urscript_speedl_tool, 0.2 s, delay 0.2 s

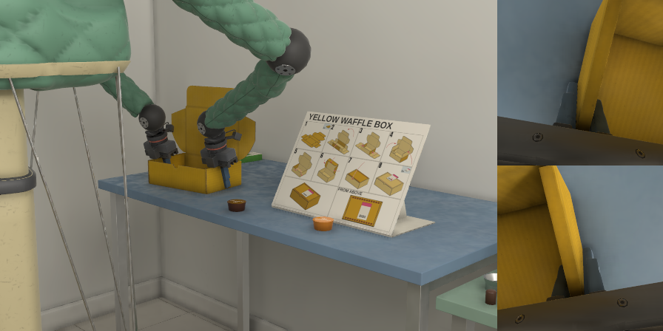R -80 489 2224, 18 96 23, 79 0 -62, 9. L -280 487 2374, 19 95 24, 79 0 -61, 9. Base. Camera 509, 0 19 98, 100 1 0

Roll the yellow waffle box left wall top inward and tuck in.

speedl(in_tool([0.002, 0.001, 0.000, 0.00, 0.00, 0.00]), a=5) # right
rq_move(195) # right
speedl(in_tool([0.000, 0.000, 0.000, -0.02, -0.01, 0.02]), a=5) # left
rq_move(196) # left
set_base([0.000, 0.000, 0.00])
